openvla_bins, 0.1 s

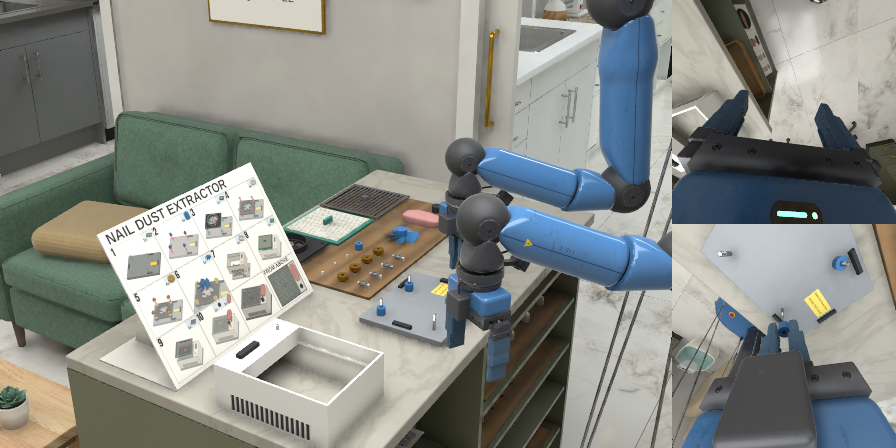R 246 80 1691, 2 91 41, -45 -36 82, 16. L 211 198 1299, 2 91 40, 45 35 -82, 94. Base. Camera 864, -2 -91 -40

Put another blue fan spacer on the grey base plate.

128 128 127 128 128 128 23 128 128 128 128 128 128 255 128 128 128
